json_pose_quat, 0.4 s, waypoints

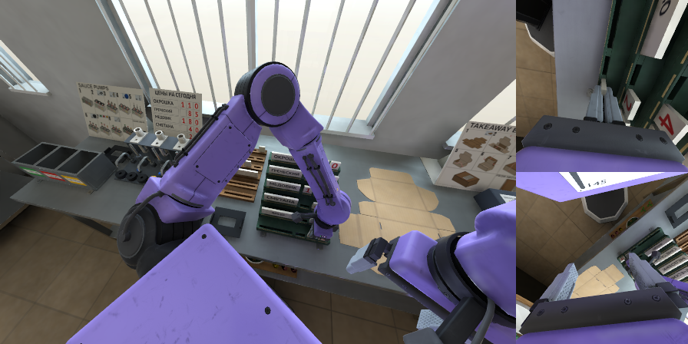R 258 -76 381, 0 0 -100, 0 100 0, 94. L 405 52 70, 0 0 -100, 86 51 0, 7. Base. Head 43 51. Camera 106 52 695, 46 43 -78, 68 -73 0
{"right": {"position": [0.258, -0.076, 0.381], "rotation": [0.001, 0.000, -1.000, -0.001], "gripper": 0.094}, "left": {"position": [0.405, 0.052, 0.070], "rotation": [0.000, -0.495, -0.869, -0.001], "gripper": 0.007}, "base": [0.000, 0.000, 0.000], "head": [0.753, 0.892]}

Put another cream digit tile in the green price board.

{"right": {"position": [0.259, -0.075, 0.381]}, "left": {"position": [0.405, 0.052, 0.058], "rotation": [-0.001, -0.495, -0.869, -0.001], "gripper": 0.000}, "base": [0.000, 0.000, -0.001], "head": [0.754, 0.885]}
